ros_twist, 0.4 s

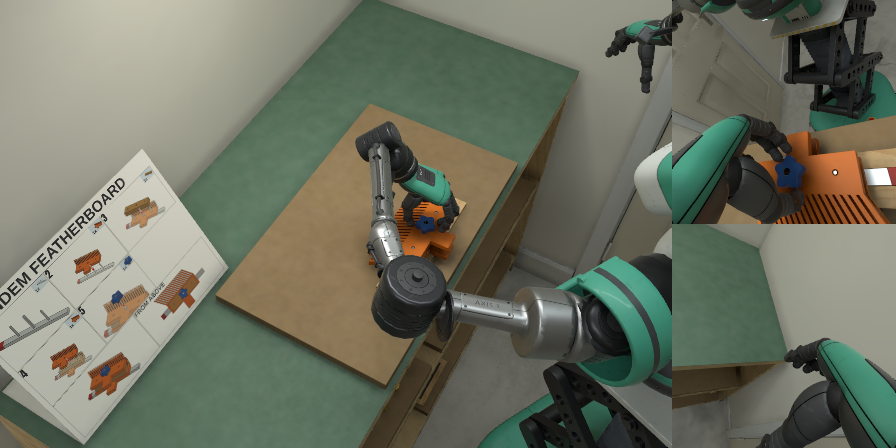R 478 -266 1088, -1 0 -100, 98 -18 -1, 96, tips 15 -12 123, 21 106 124, 4 106 125, -13 107 122, -28 104 102. L 453 239 955, 1 2 -100, 60 80 2, 43, tips 15 -19 125, 24 -78 126, 6 -75 125, -10 -42 58, -22 -41 53. Base. Camera -220 853 2109, 52 -32 -79, -52 -85 0

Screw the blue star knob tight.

right_twist: {linear: {x: 0.000, y: 0.000, z: 0.000}, angular: {x: 0.00, y: 0.00, z: 0.00}}
right_gripper: {position: 0.096}
right_thumb: {thumb_x: 0.000, thumb_y: 0.000, thumb_z: 0.000}
right_index: {index_x: 0.000, index_y: 0.000, index_z: 0.000}
right_middle: {middle_x: 0.000, middle_y: 0.000, middle_z: 0.000}
right_ring: {ring_x: 0.000, ring_y: 0.000, ring_z: 0.000}
right_little: {little_x: 0.000, little_y: 0.000, little_z: 0.000}
left_twist: {linear: {x: 0.000, y: 0.006, z: -0.002}, angular: {x: -0.01, y: -0.01, z: 2.06}}
left_gripper: {position: 0.045}
left_thumb: {thumb_x: 0.000, thumb_y: 0.000, thumb_z: 0.000}
left_index: {index_x: -0.001, index_y: 0.005, index_z: 0.000}
left_middle: {middle_x: -0.002, middle_y: 0.003, middle_z: 0.000}
left_ring: {ring_x: 0.000, ring_y: 0.003, ring_z: 0.012}
left_little: {little_x: 0.001, little_y: 0.003, little_z: 0.011}
cmd_vel: {linear: {x: 0.000, y: 0.000}, angular: {z: 0.000}}
